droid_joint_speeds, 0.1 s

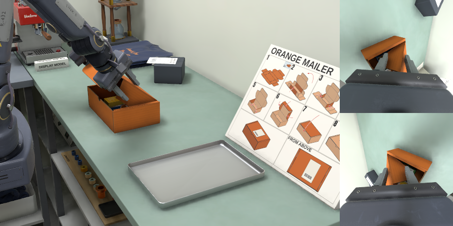R joints -49 24 -37 125 -34 3 -62, 473 -100 128, 59 19 -79, -75 -24 -62, 48. L joints -40 21 -28 126 -68 7 -32, 472 110 127, 59 -18 -79, 75 -24 61, 47. Torso joints 463. Base. Camera 4 -1289 625, 41 81 -41, 89 -45 0

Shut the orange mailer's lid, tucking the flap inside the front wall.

[0.01, 0.00, 0.01, 0.00, 0.01, 0.00, -0.01, 0.57, 0.01, 0.00, 0.01, 0.00, 0.01, 0.00, -0.01, 0.57, 0.000, 0.000, 0.000, 0.00]
